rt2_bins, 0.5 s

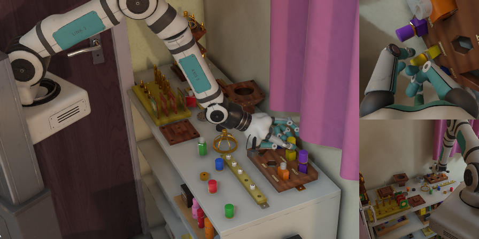R 572 -502 85, 58 -60 -55, 57 78 -26, 30, tips 0 -26 147, -21 7 87, -9 -14 112, -15 21 146, -39 -13 146. Base. Camera -594 -1286 1115, 57 61 -55, 69 -72 -8

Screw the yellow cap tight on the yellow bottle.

0 127 125 128 127 128 211 204 128 128 128 128 128 128 128 128 128 128 128 128 128 128 128 128 128 128
